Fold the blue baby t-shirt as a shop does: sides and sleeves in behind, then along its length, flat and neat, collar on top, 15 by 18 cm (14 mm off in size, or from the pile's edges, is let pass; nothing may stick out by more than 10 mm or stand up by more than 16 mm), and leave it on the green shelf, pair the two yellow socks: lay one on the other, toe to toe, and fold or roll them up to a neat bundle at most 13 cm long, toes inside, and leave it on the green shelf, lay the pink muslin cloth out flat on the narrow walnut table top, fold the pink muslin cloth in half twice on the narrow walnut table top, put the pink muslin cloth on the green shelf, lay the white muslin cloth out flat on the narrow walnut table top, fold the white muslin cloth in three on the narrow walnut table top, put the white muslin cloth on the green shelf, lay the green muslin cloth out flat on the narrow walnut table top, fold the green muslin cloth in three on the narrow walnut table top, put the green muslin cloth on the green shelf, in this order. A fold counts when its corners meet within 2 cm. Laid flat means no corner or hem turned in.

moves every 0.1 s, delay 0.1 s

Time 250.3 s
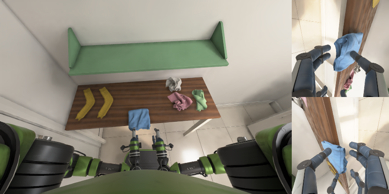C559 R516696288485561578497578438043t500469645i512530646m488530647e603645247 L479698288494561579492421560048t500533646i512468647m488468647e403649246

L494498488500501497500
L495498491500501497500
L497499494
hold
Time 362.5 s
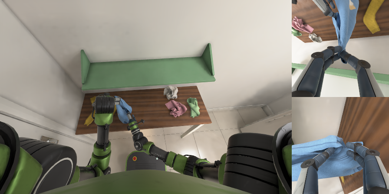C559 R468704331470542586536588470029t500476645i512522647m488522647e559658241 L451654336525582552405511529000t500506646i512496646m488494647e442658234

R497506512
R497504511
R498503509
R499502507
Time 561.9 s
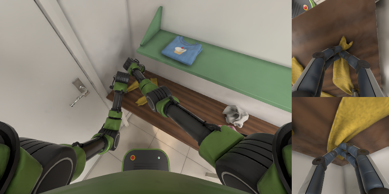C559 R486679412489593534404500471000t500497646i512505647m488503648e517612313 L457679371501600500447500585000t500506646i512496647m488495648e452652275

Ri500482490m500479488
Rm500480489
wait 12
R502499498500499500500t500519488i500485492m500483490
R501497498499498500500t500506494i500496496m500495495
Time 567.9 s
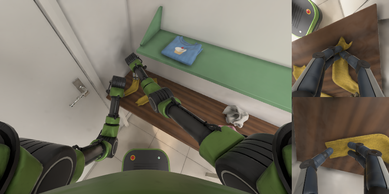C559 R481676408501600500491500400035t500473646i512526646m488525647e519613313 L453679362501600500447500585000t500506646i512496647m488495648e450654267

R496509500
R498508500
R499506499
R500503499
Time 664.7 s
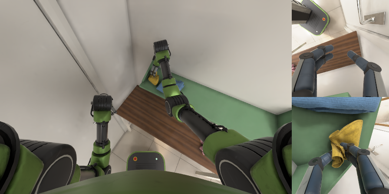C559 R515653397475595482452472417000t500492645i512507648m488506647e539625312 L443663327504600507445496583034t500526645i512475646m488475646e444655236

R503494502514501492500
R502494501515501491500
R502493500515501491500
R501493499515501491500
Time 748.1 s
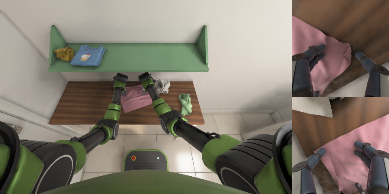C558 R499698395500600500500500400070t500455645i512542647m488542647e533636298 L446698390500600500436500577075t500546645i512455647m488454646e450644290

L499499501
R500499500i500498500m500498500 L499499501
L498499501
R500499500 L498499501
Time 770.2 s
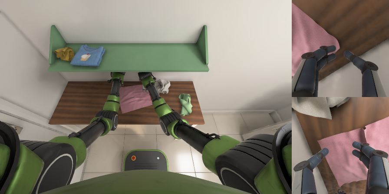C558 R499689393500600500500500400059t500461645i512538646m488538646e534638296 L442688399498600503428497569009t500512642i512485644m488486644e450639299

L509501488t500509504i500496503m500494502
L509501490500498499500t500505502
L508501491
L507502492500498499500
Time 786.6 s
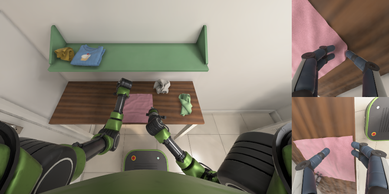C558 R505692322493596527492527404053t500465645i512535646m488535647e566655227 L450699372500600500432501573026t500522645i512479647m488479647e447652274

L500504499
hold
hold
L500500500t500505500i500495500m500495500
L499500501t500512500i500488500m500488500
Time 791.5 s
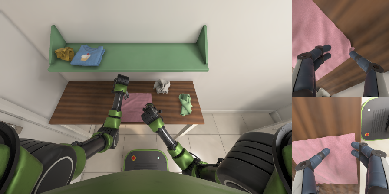C558 R500695328498600508493508401053t500465645i512535646m488535647e552657241 L450694371508599491435512575046t500532645i512469647m488469647e446650278

R498511502493500498500 L499512500
R500510500 L501511499499499499500
R500509499 L502509498
R500507499 L502507498
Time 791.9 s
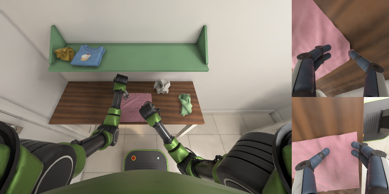C558 R504697333500600500493500400053t500465645i512535646m488535647e555655248 L454696375510599489434515574046t500532645i512469647m488469647e450648283

hold
hold
hold
L500500500
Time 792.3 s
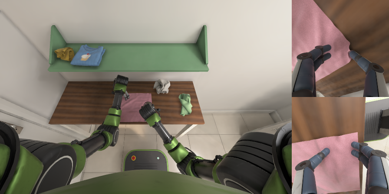C558 R500700329500600500493500400053t500465645i512535646m488535646e550657244 L450699371510599489434515573046t500532645i512469647m488469647e445650279

L499500500
L499500501
L498500503
L497500504
L496500505t500501500
L496500506
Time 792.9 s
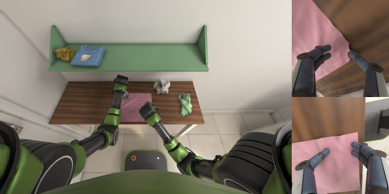C558 R500700329500600500493500400053t500465645i512535646m488535646e550657244 L449699373510599489434515573045t500531645i512469647m488469647e445649280

Ri500499501 L496500506t500502500
L496500506
Rm500499501 L496500506
L496500505
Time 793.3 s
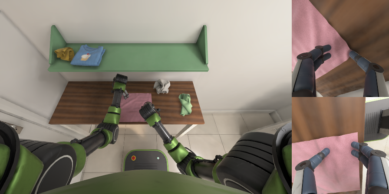C558 R500700329500600500493500400053t500465645i512534647m488535646e550657244 L448699375510599489434515573045t500531645i512469647m488469647e445648282

L497500504t500503501
Rm500500499 L497500503
L498500502
hold
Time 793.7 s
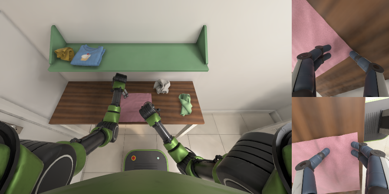C558 R500700329500600499493499400052t500465645i512534647m488534646e550657244 L447699376510599489434515573046t500532645i512469647m488469647e445648284

Ri500500499
hold
hold
R500497500 L500496499t500507501i500497500m500496500
R500493500 L500492499
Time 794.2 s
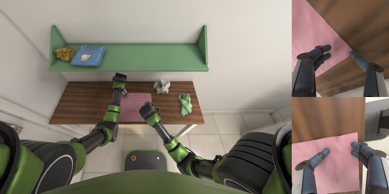C558 R500700329500600500493500400052t500465645i512534646m488534646e550657244 L447699376510599489434515573047t500533646i512469647m488469647e445648284

R500487499 L500486499t500507500
R500483499501500500500 L500481499501501500500t500500499
R501483498504500501500 L501480495503504500500t500498499
R501486496506499501500 L502482489506508500500
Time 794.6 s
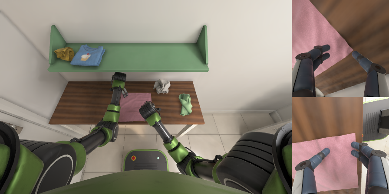C558 R504694333500600501493501400052t500465645i512534646m488534646e555655248 L451692380510599490435515575054t500537646i512466647m488466647e449646287

R502489493508499501500 L503485477509512501500t500498500
R503491491509499501500 L504486467511514501500
R504492489510499501500 L505488456512516501500
R504493487511499502500 L505490449513516501500
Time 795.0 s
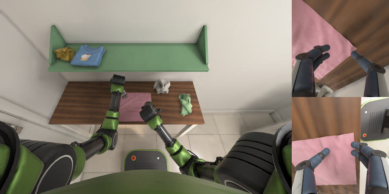C558 R505691331499599510494510401052t500465645i512534646m488534646e558655243 L452688372508600499446505584053t500536645i512466647m488466647e448651274

R504495486511500502500 L504493444513517501500
R504497486511500502500 L504495443513516501500
R504498487511500501500 L503497445514515501500
R503499487512499501500 L502499447515514501500
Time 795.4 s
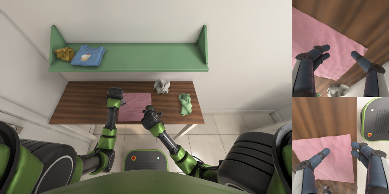C558 R501692324497598522494522403052t500465645i512534646m488534646e561656233 L449688351508599512462492592053t500535645i512466647m488466647e441657245

R502500487512499501500 L501501449516513501500
R502501487512499501500 L501503449517512501500
R502501487512499501500 L500504449517511501500
R502501487512499501500 L500506450517510501500
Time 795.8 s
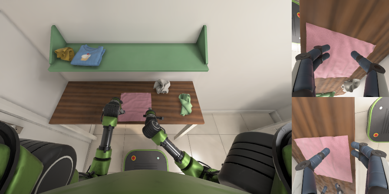C558 R502692320496594534495534406052t500465645i512534646m488534646e568655228 L449689336509595529475474593053t500535645i512466647m488466647e438654219

R501502487511499502500 L499507452516510501500
R501503489510499502500 L499508455515509501500
R501503490509499501500 L499508461513508501500
R500503492508499501500 L499508468511506501500
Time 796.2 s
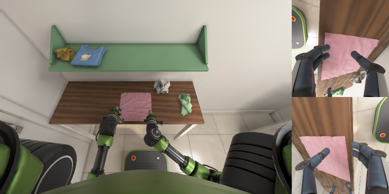C558 R502692317494589545495545411052t500465645i512534646m488534646e575653227 L449691322511590543485459590053t500535645i512466647m488466647e436645197

R500502494 L499507476509505501500
R500502496504500500500 L499505483506503500500
L500503490504502500500
hold
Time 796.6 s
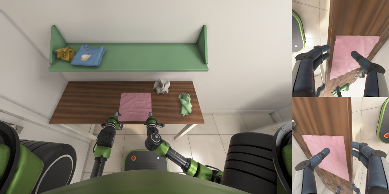C558 R502693316494586550495550413052t500465645i512534646m488534646e578652227 L449693316513586550489452587053t500535645i512466647m488466647e436639188

hold
hold
L500500500
hold
hold
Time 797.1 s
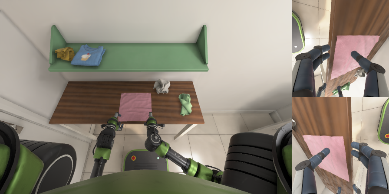C558 R503693316494586550495550413052t500465645i512534646m488534646e578652227 L449693315513585550489451586053t500535645i512466647m488466647e436639188

hold
hold
L500500500
L500501501
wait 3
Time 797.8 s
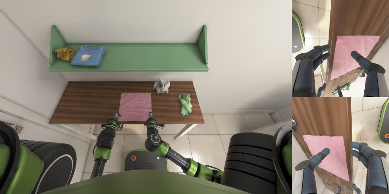C558 R502693316494586550495550413052t500465645i512534646m488534646e578652227 L449693316513585550489451586053t500535645i512466647m488466647e436639188

hold
R501500500 L501500500
R503500500 L503500500 B500502500
R505500500 L505500500 B500505500
R507500500 L507500499 B500507500
R509500500 L509500499 B500509500
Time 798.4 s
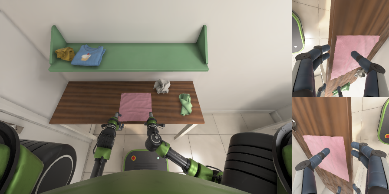C558 R502693316494586550495550413052t500465645i512534646m488534646e577651226 L449693316513585550489451586053t500535645i512466647m488466647e432639188

R513500500 L513500499 B500511500
R516500500 L516500500 B500513500
R518500500 L518500500 B500514500
R519500500 L519499500 B500515500
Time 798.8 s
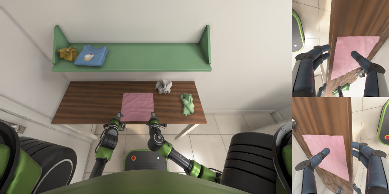C559 R506693313494586550495550413052t500465645i512534646m488534646e578650219 L453693313513586550490451587053t500535645i512466647m488466647e423640188

R520499500 L520499500 B500515500
R521500500 L521499500 B500516500
R522500500 L522500500 B500516500
R522500500 L521500500 B500516500
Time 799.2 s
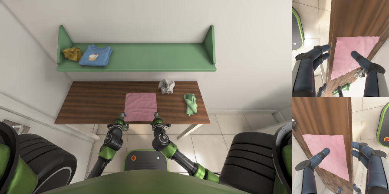C558 R513694317494586550495550413052t500465645i512534646m488534646e580649217 L460694318513585550490451586053t500535645i512466647m488466647e414642199

R520499500 L520500500 B500515500
R519499499 L519500500 B500513500
R517500499 L518499500 B500512500
R516500500 L516499500 B500510500
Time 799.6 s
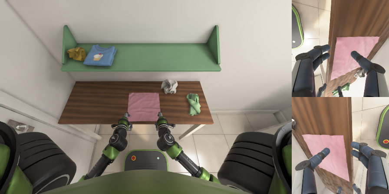C558 R528691317495586550494550413052t500465645i512534646m488534646e587644210 L474691318514585550491451587053t500535645i512466647m488466647e417641207

R513500500 L513499500 B500508500
R510500500 L510500500 B500506500
R507500500 L507500500 B500504500
hold
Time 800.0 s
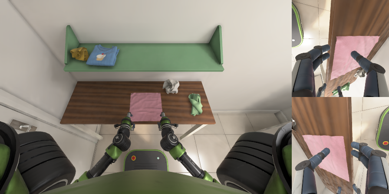C559 R526692314494586550494550413052t500465645i512534646m488534646e582643204 L472692314514585550490451586053t500535645i512466647m488466647e411644206

hold
hold
hold
hold
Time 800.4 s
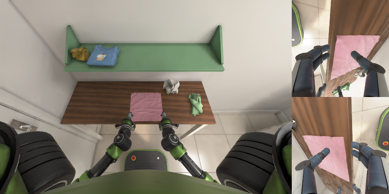C558 R530692319493586550497550413052t500465645i512534646m488534646e588643211 L476692318512585551488451586053t500535645i512466647m488466647e417644209

hold
R500501500 L499501500
R500503500 L499503499500500501500
R499507501 L498507499500500502500
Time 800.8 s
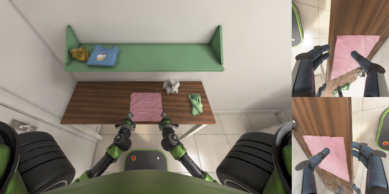C558 R530692319493586550497550413052t500465645i512534646m488534646e588643211 L476692318512585551488451586053t500535645i512466647m488466647e417644208

R499510501 L497510498500501503500
R498513502 L496513498500501504500
R499516502 L495516498500501505500
R499518502 L496518499500501505500
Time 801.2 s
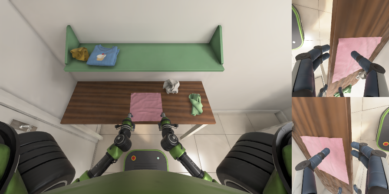C558 R529697320493586550497550413052t500465645i512534646m488534646e588644212 L474697318508586550491450586053t500535645i512466647m488466647e417644209

R499520501 L498519499500501505500
R500518500500500501500 L499518500
R500515500 L500515500
R500511500 L500512500
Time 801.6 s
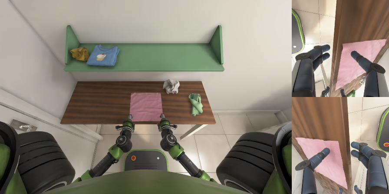C558 R529702320492586550497550413052t500465645i512534646m488534646e587644212 L474702317506586550493450586053t500535645i512466647m488466647e417644210

R500508500 L500508499
R500505498
R500503497 L500502497
R500501494501500500500 L500501495
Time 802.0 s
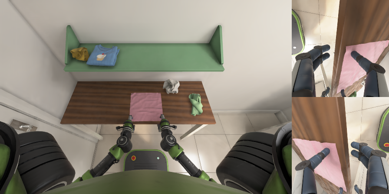C558 R529704320492586550496550413052t500465645i512534646m488534646e587645212 L474704317506586550493450586053t500535645i512466647m488466647e417644210

R500500492 L500500493501500500500
R500500488 L500500490
R500500486501500500500 L500500488
R500501484 L500501486501499500500
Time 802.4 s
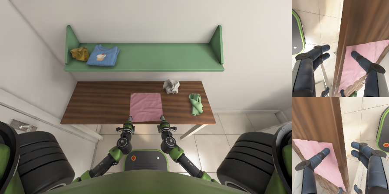C558 R529704317492586551496551414052t500465645i512534646m488534646e590643213 L474704315506586551493449586053t500536646i512466647m488466647e414643211

R500501484502500500500 L500501486502499500500
R500500485 L500500488
R500500487502500500500 L500500490
R500500490 L500500492501500500500
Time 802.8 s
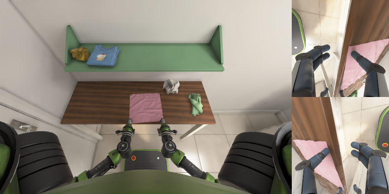C558 R529704312492585552496552415052t500465645i512534646m488534646e596641215 L474704311505585553493448585053t500536646i512466647m488466647e409642213

R500500493 L500500494
hold
hold
hold
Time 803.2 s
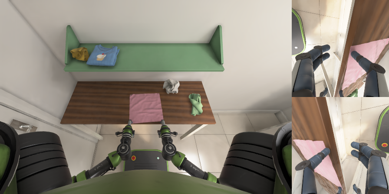C558 R529704310492585553496553415052t500465645i512534646m488534646e599641216 L474704309505585553493447585053t500536646i512466647m488466647e407642214

hold
R501498500 L500498500
R501496501 L500496502
R502493503499500500500 L500493504499500500500
R502491506498500500500 L500491505498500500500
R502493513498500500500 L500493506
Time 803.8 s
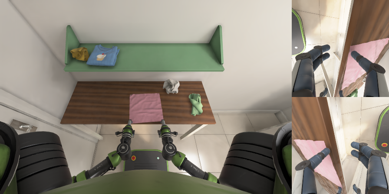C558 R530703311492585552496552415052t500465645i512534646m488534646e598641214 L474703310505585553493448585053t500536646i512466647m488466647e408642213

R501495519498500500500 L500495506498500500500
R501498524 L500498506
R500499524499500500500 L500500505498500500500
R501503517 L500503504
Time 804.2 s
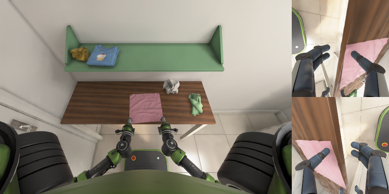C558 R530702317492586550496550414052t500465645i512534646m488534646e589643211 L474701312505586551493450586053t500536646i512466647m488466647e411642212

R500506509 L500506502
R500508503 L500508501
R500507501500500500500 L500508500
R500505499 L500506499
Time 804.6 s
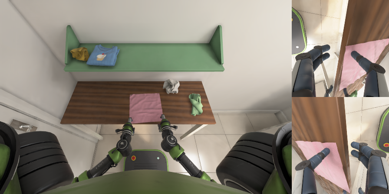C558 R530704320492586550496550413052t500465645i512534646m488534646e587644212 L474704312505586550493451587053t500536646i512466647m488466647e412643212

R500503497
R500501494 L500502498
R500501492 L500501497
R500501489 L500501495501500500500
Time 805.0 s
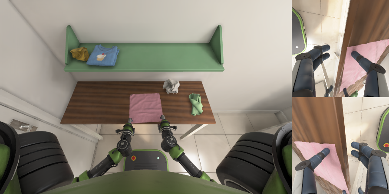C558 R530704319492586550496550413053t500464645i512534646m488534646e588644212 L474704312505586550493450586054t500537646i512466647m488466647e412643212

R500501486501500500500 L500501494t500498500
R500501484 L500501494
R500501484 L500501494
R500500486m500500501 L500501494t500497500
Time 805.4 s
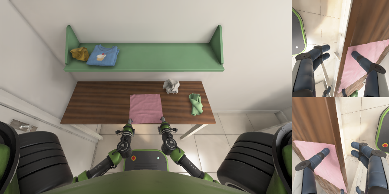C558 R530705314492586551497551414053t500464645i512534646m488534646e593642213 L474704310505586551493449586054t500537646i512466647m488466647e409642213

R501500488t500501501 L500501495500500500500
R501500490 L500501496
R500500493
Rt500502500 L499501498500500500500t500497500
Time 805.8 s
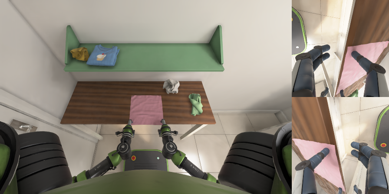C558 R530704311492586551496551414054t500463646i512534646m488534647e597641214 L474704309506586552493449586054t500537646i512466647m488466647e407642214

R500501498500500500500 Lt500496500
R500501499t500503499
hold
L500501500
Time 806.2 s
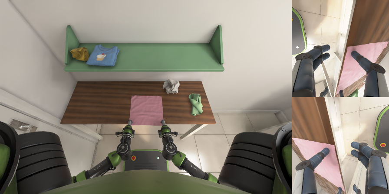C558 R530705310492585551496551414053t500464646i512534646m488534647e598641215 L474704309506585552493449585053t500536646i512466647m488466647e407642214

hold
R500500500501500500500t500505500i500496501m500495500 L500501500500500500500t500498500i500505500m500504500
R499501501504500500500 L500502500503500500500t500499500i500506500m500505500
R498502501508500500500t500505500i500495500m500494500 L501503501507500500500m500505500
R498502502510501500500t500505500i500495500m500494500 L501503502511500500500t500500499i500506500m500505500
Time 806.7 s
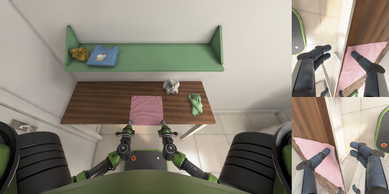C558 R530705310492584554496554416047t500466646i512531647m488530647e599640216 L474705309505584554493446584049t500536646i512471647m488469647e406641215

R499502503512501500500t500505500i500494500m500494500 L501502504512500500500i500506500m500505500
R499502504513500500500t500500499i500495500m500494500 L500501504513500500500i500506500m500505500
R499501504513500500500t500499500i500495500m500494500 L500500504513500500500i500506500m500505500
R499500504513500500500i500494500m500494500 L500500503513500500500t500500501i500506500m500505500
